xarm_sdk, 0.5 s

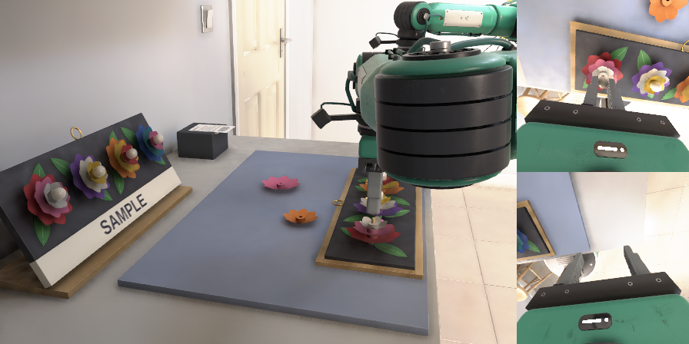R 400 -425 166, 0 0 -100, 0 -100 0, 72. L 433 159 99, 0 0 -100, 0 -100 0, 17. Base. Camera 390 943 418, 28 -90 -33, -96 -29 -2
right.set_servo_cartesian([399.6, -425.4, 165.9, -179.9, 0.0, 0.2])
right.set_gripper_position(559)
left.set_servo_cartesian([433.1, 159.3, 98.7, -179.9, 0.2, -0.2])
left.set_gripper_position(129)
base.move(0.0, 0.0, 0.0)

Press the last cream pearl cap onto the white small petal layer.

right.set_servo_cartesian([399.6, -425.2, 165.9, -180.0, 0.0, 0.2])
left.set_servo_cartesian([432.2, 159.3, 92.4, -179.9, 0.3, -0.2])
left.set_gripper_position(0)
base.move(0.1, 0.1, 0.0)
